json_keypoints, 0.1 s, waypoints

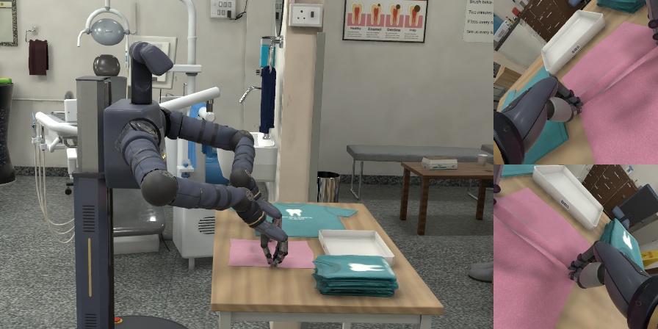R 495 -295 18, 0 0 -100, 99 11 0, 0, tips 15 39 124, 22 51 126, 4 51 125, -12 47 122, -28 49 109. L 490 -82 18, 0 0 -100, -100 8 0, 0, tips 14 -43 124, 22 -51 126, 2 -50 125, -12 -47 122, -28 -49 109. Base. Camera 377 -2135 705, 1 98 -21, 100 -1 3
{"right": {"points": [494.3, -295.4, 137.6, 484.7, -295.9, 17.5, 504.6, -293.7, 17.6], "thumb": [14.9, 38.6, 124.4], "index": [22.4, 50.8, 125.8], "middle": [3.7, 51.0, 125.1], "ring": [-12.5, 47.5, 122.0], "little": [-28.0, 49.2, 109.3]}, "left": {"points": [490.8, -81.7, 137.5, 480.5, -81.3, 17.5, 500.4, -83.0, 17.5], "thumb": [14.0, -42.6, 124.0], "index": [21.7, -51.3, 126.0], "middle": [1.9, -50.1, 124.6], "ring": [-12.5, -46.6, 121.9], "little": [-28.0, -49.2, 109.3]}, "base": [0.0, 0.0, 0.000]}

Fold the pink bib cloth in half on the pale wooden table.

{"right": {"points": [497.5, -296.7, 156.4, 488.1, -297.7, 36.3, 508.0, -295.6, 36.4], "thumb": [20.0, 75.0, 105.0], "index": [18.1, 28.9, 114.5], "middle": [4.9, 41.8, 119.8], "ring": [-12.5, 47.4, 122.0], "little": [-27.9, 49.9, 109.3]}, "left": {"points": [494.3, -80.0, 156.0, 483.9, -79.1, 36.0, 503.8, -80.8, 35.9], "thumb": [20.3, -77.4, 105.0], "index": [18.5, -28.2, 114.9], "middle": [4.3, -41.4, 119.8], "ring": [-12.5, -47.3, 121.9], "little": [-27.9, -49.4, 109.3]}, "base": [0.0, 0.0, -0.001]}
